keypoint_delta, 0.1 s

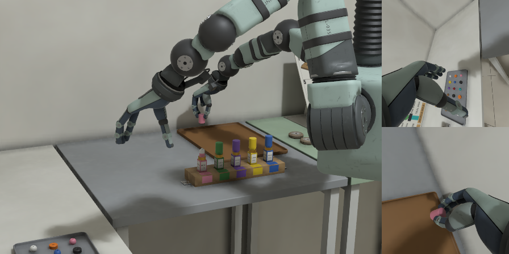R 39 569 2042, 0 100 0, -78 0 63, 14, tips 13 25 104, 20 52 105, 5 51 105, -8 35 48. L -86 391 1211, 0 100 0, 92 0 -38, 81, tips 13 10 103, 18 -89 104, 3 -89 105, -11 -90 102. Base. Camera 1444, 0 29 96, 100 0 0

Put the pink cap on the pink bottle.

R501473465490501510509501491t502514496i498492498m500493497r500500499 L500500499500500501500500501 B500500500
